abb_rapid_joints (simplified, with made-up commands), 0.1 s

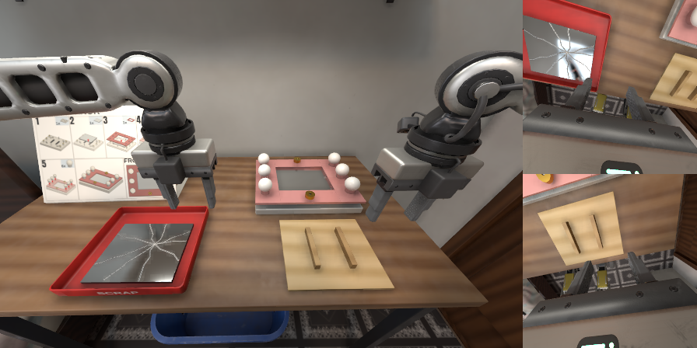R joints 129 52 -115 119 -67 86 54, 365 -205 937, 1 0 -100, 12 -99 0, 62. L joints 116 48 -98 120 111 -91 77, 358 166 937, 0 0 -100, 12 -99 1, 62. Torso joints 287. Base. Head 6 36. Camera 127 9 1176, 81 8 -58, 10 -100 0
T_ROB_R: MoveAbsJ [129.3,52.5,-114.6,119.2,-66.6,85.8,53.9], v10, fine, tool0;
T_ROB_R: g_MoveTo 62.3;
T_ROB_L: MoveAbsJ [116.2,48.3,-98.3,119.6,110.5,-91.1,77.3], v10, fine, tool0;
T_ROB_L: g_MoveTo 62.3;
Set_torso [286.6];
Set_base [0.0,0.0,0.0];
Set_head [5.7,35.5];

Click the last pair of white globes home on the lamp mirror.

T_ROB_R: MoveAbsJ [132.2,55.6,-113.3,127.4,-64.3,86.7,59.3], v400, fine, tool0;
T_ROB_L: MoveAbsJ [118.1,56.0,-97.2,127.2,112.6,-93.6,77.9], v400, fine, tool0;
